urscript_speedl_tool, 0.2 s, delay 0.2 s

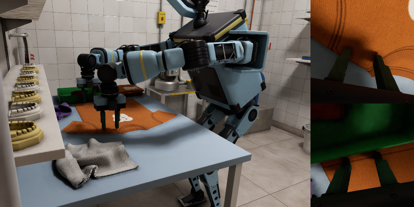R -340 345 1198, 1 100 0, 90 -1 45, 40. L -164 346 849, 0 100 0, 89 0 45, 41. Base. Camera 1129, 1 28 96, 100 -3 0

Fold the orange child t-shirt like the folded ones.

speedl(in_tool([-0.002, 0.000, 0.005, 0.00, 0.00, 0.00]), a=5) # right
rq_move(161) # right
speedl(in_tool([0.000, 0.000, 0.009, 0.00, 0.00, 0.00]), a=5) # left
rq_move(160) # left
set_base([0.000, 0.000, 0.00])
